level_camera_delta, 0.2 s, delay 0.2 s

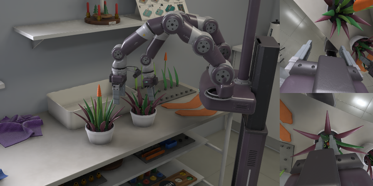R 89 747 1715, 19 98 -10, -36 -2 -93, 22. L -83 638 1458, 0 100 0, 20 0 98, 94. Base. Camera 922, 1 39 92, 100 -2 0

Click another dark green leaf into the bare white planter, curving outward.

R500511500500500500478 L500500500500500500500 B500500500
